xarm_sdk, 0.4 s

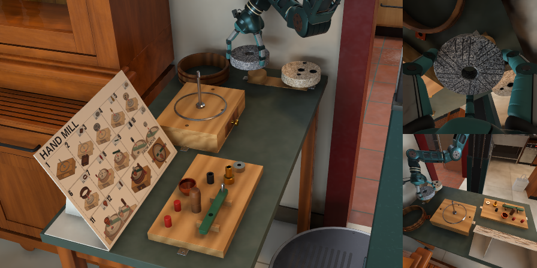R 429 -299 927, 0 0 -100, -94 -35 0, 127, tips 0 -72 153, 61 35 153, -62 36 153. Base. Camera -81 1331 1785, 33 -75 -57, -93 -36 -6
arm.set_servo_cartesian([428.7, -299.5, 927.3, 179.9, 0.2, -69.7])
arm.set_gripper_position(728)
arm.move_thumb(0.0, -72.5, 153.3)
arm.move_index(61.0, 35.2, 153.2)
arm.move_middle(-62.2, 35.9, 152.9)
base.move(0.0, 0.0, 0.0)

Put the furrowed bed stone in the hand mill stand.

arm.set_servo_cartesian([452.2, -217.6, 995.8, 180.0, 0.2, -69.7])
arm.set_gripper_position(645)
arm.move_thumb(0.0, -13.2, 143.8)
arm.move_index(-9.3, -5.8, 126.6)
arm.move_middle(9.7, -5.5, 126.5)
